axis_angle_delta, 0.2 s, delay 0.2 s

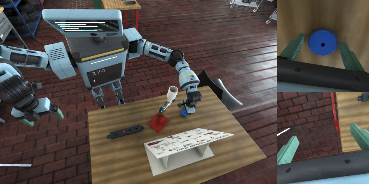R 437 -359 369, -1 0 -100, 18 98 0, 110. L 568 444 18, 0 -1 -100, -90 43 -1, 76. Base. Camera 846 -139 907, -54 31 -78, 46 89 3

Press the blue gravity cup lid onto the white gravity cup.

right position: 0.0 0.0 0.0
left position: 0.0 0.0 0.0; rotation: -0.71 -0.70 -0.06 0.3; gripper: 3.6
base: 0.0 0.0 0.0
